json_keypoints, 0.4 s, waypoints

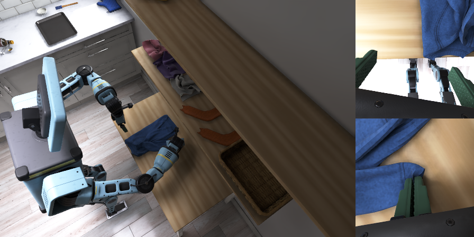R 622 -149 817, 14 35 -92, 93 -37 0, 2. L 395 88 969, 7 -1 -100, -25 -97 -1, 110. Base. Camera 322 -699 2236, 26 43 -87, 85 -53 -1
{"right": {"points": [605.4, -191.8, 927.9, 611.8, -145.2, 816.9, 632.5, -153.5, 816.9]}, "left": {"points": [386.7, 89.6, 1088.5, 378.6, 25.6, 968.3, 411.6, 151.2, 969.4]}, "base": [0.0, 0.0, 0.000]}

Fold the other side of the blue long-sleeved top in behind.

{"right": {"points": [599.3, -189.1, 941.3, 609.1, -143.0, 830.4, 629.7, -150.9, 831.2]}, "left": {"points": [386.7, 89.4, 1088.4, 378.6, 25.4, 968.2, 411.7, 151.0, 969.3]}, "base": [-0.1, 0.0, 0.000]}
